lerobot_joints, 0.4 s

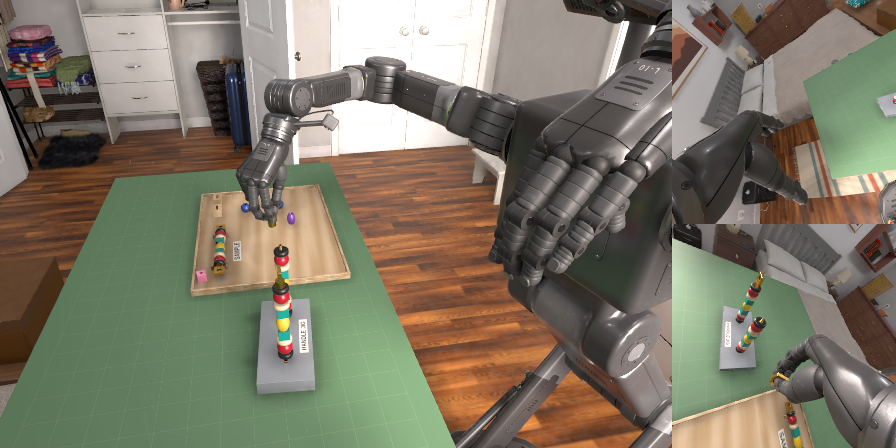R joints 111 81 -104 109 101 -57 -10, 436 -349 191, 0 0 -100, 81 59 0, 1, tips 15 38 124, 23 53 126, 7 54 125, -10 43 56, -22 42 51. L joints 131 54 -76 114 98 -104 60, 362 217 440, 0 0 -100, -100 0 0, 96, tips 15 12 123, 21 -106 124, 4 -106 125, -13 -107 122, -28 -104 102. Torso joints 323. Base. Camera 665 437 643, -37 -78 -51, -91 43 0
{"right_j1.pos": 111.4, "right_j2.pos": 81.1, "right_j3.pos": -104.5, "right_j4.pos": 108.8, "right_j5.pos": 100.8, "right_j6.pos": -57.5, "right_j7.pos": -10.2, "right_grip.pos": 1, "right_thumb_x.pos": 15.1, "right_thumb_y.pos": 37.8, "right_thumb_z.pos": 124.1, "right_index_x.pos": 23.5, "right_index_y.pos": 52.9, "right_index_z.pos": 125.7, "right_middle_x.pos": 6.7, "right_middle_y.pos": 54.1, "right_middle_z.pos": 125.3, "right_ring_x.pos": -9.9, "right_ring_y.pos": 43.0, "right_ring_z.pos": 56.0, "right_little_x.pos": -21.8, "right_little_y.pos": 41.6, "right_little_z.pos": 50.6, "left_j1.pos": 130.6, "left_j2.pos": 54.2, "left_j3.pos": -76.4, "left_j4.pos": 113.5, "left_j5.pos": 97.7, "left_j6.pos": -103.7, "left_j7.pos": 60.4, "left_grip.pos": 100, "left_thumb_x.pos": 15.1, "left_thumb_y.pos": 12.0, "left_thumb_z.pos": 123.1, "left_index_x.pos": 21.1, "left_index_y.pos": -105.7, "left_index_z.pos": 124.2, "left_middle_x.pos": 4.0, "left_middle_y.pos": -106.2, "left_middle_z.pos": 125.3, "left_ring_x.pos": -12.5, "left_ring_y.pos": -106.9, "left_ring_z.pos": 121.5, "left_little_x.pos": -28.1, "left_little_y.pos": -104.4, "left_little_z.pos": 102.2, "t1.pos": 322.9, "forward.pos": 0.0, "left.pos": 0.0, "turn_left.pos": 0.0}

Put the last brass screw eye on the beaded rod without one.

{"right_j1.pos": 112.6, "right_j2.pos": 71.9, "right_j3.pos": -105.5, "right_j4.pos": 99.3, "right_j5.pos": 116.2, "right_j6.pos": -61.5, "right_j7.pos": -32.6, "right_grip.pos": 0, "right_thumb_x.pos": 17.8, "right_thumb_y.pos": 53.0, "right_thumb_z.pos": 118.9, "right_index_x.pos": 22.1, "right_index_y.pos": 44.6, "right_index_z.pos": 122.9, "right_middle_x.pos": 5.4, "right_middle_y.pos": 46.6, "right_middle_z.pos": 121.2, "right_ring_x.pos": -10.1, "right_ring_y.pos": 42.4, "right_ring_z.pos": 55.8, "right_little_x.pos": -21.0, "right_little_y.pos": 40.7, "right_little_z.pos": 51.3, "left_j1.pos": 130.9, "left_j2.pos": 54.0, "left_j3.pos": -76.3, "left_j4.pos": 113.1, "left_j5.pos": 97.9, "left_j6.pos": -104.1, "left_j7.pos": 60.2, "left_grip.pos": 100, "left_thumb_x.pos": 15.1, "left_thumb_y.pos": 12.0, "left_thumb_z.pos": 123.1, "left_index_x.pos": 21.1, "left_index_y.pos": -105.6, "left_index_z.pos": 124.2, "left_middle_x.pos": 4.0, "left_middle_y.pos": -106.2, "left_middle_z.pos": 125.3, "left_ring_x.pos": -12.5, "left_ring_y.pos": -106.9, "left_ring_z.pos": 121.5, "left_little_x.pos": -28.1, "left_little_y.pos": -104.4, "left_little_z.pos": 102.2, "t1.pos": 319.6, "forward.pos": 0.0, "left.pos": 0.0, "turn_left.pos": 0.0}
